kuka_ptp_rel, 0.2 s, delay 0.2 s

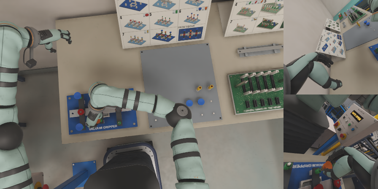R joints 72 22 -62 84 131 -95 -37, 384 61 114, 0 0 -100, -70 71 0, 16, tips 13 24 104, 20 53 105, 6 52 105. L joints 91 31 -43 36 118 -95 -12, 662 123 296, 0 0 -100, -49 87 0, 50, tips 13 -8 105, 20 -71 106, 5 -71 106. Torso joints 296. Base. Camera 308 -125 1042, 17 -2 -99, -15 -99 0

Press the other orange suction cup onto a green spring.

R: PTP_REL {A1 -0.07, A2 -0.02, A3 0.00, A4 -0.14, A5 -0.02, A6 -0.03, A7 -0.15}
R: GRIP(0.7)
